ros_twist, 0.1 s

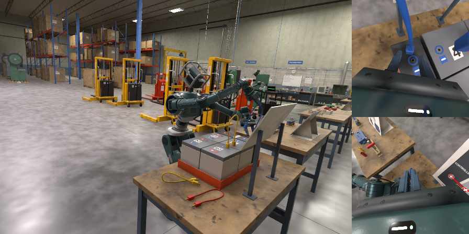R 621 92 493, 35 67 -66, 88 -47 0, 6. L 596 94 252, 55 -34 -76, -54 -84 -2, 44. Base. Camera 1212 -1338 665, -70 69 -22, 69 72 7

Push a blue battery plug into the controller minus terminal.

right_twist: {linear: {x: 0.000, y: 0.000, z: 0.000}, angular: {x: 0.00, y: 0.00, z: 0.00}}
right_gripper: {position: 0.000}
left_twist: {linear: {x: 0.061, y: -0.023, z: -0.018}, angular: {x: -0.04, y: -0.06, z: 0.00}}
left_gripper: {position: 0.041}
cmd_vel: {linear: {x: 0.000, y: 0.000}, angular: {z: 0.00}}
